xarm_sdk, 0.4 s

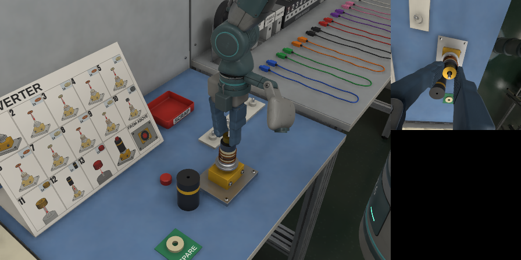R 487 -53 150, -6 3 -100, -91 42 7, 26. Base. Camera 334 632 748, 26 -73 -64, -94 -34 1
arm.set_servo_cartesian([487.4, -53.2, 150.2, 176.0, 0.2, -114.6])
arm.set_gripper_position(247)
base.move(0.0, 0.0, 0.0)

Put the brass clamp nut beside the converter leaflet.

arm.set_servo_cartesian([487.7, -63.5, 152.4, 176.1, -0.2, -65.6])
arm.set_gripper_position(150)
base.move(0.2, -0.1, 0.0)
